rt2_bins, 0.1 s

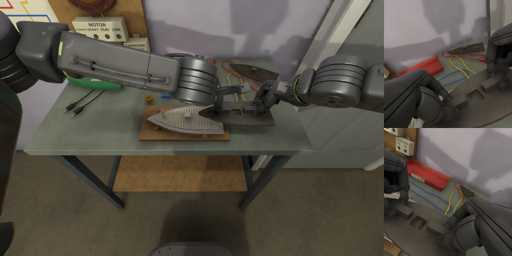R 469 -174 99, 0 34 -94, 100 -1 -1, 1, tips 13 29 104, 13 49 105, 6 37 54, -8 34 49, -18 34 44. L 470 -78 100, 0 -35 -94, -100 1 -1, 2, tips 13 -28 104, 13 -48 106, 6 -38 53, -9 -34 48, -18 -34 43. Base. Head 0 52. Camera 129 -2 452, 61 0 -79, 0 -100 0

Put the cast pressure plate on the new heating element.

0 132 145 133 128 128 128 255 128 128 128 128 128 128 128 128 128 128 128 128 128 128 128 131 145 133 128 128 128 255 128 128 128 128 128 128 128 128 128 128 128 128 128 128 128 128 128 128 128 128
